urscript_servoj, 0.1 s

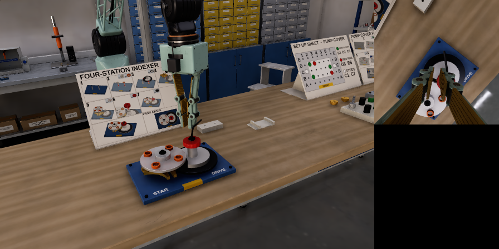R joints -9 35 107 -1 36 69, 761 107 146, 2 -1 -100, 87 50 1, 16. Torso joints 100. Camera 1469 -189 494, -84 34 -43, 41 91 -6
servoj([-0.1491, 0.6190, 1.8734, -0.0131, 0.6331, 1.2061])
rq_move(232)
set_torso([0.100])

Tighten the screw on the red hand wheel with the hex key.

servoj([-0.1789, 0.6632, 1.7708, 0.0048, 0.7052, 1.1172])
